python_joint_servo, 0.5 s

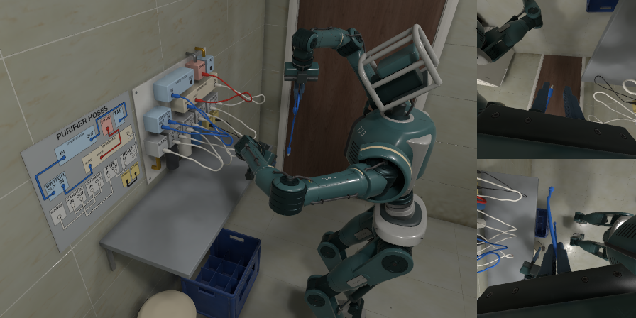R joints 141 7 -98 78 133 -109 140, 360 -11 1252, 5 -18 -98, -94 -35 2, 5. L joints 102 52 -104 104 139 -58 112, 420 89 1016, -18 -72 -67, 97 -25 1, 28. Torso joints 376. Base. Camera 101 1151 1763, 32 -77 -56, -92 -39 1
right.servo_j([2.462, 0.124, -1.705, 1.366, 2.329, -1.898, 2.444])
right.gripper.move(0.005)
left.servo_j([1.772, 0.899, -1.814, 1.818, 2.431, -1.018, 1.950])
left.gripper.move(0.028)
torso.move(0.376)
base.move(0.000, 0.000, 0.000)

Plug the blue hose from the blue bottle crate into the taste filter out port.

right.gripper.move(0.000)
left.servo_j([1.633, 0.919, -1.780, 1.906, 2.459, -0.804, 1.893])
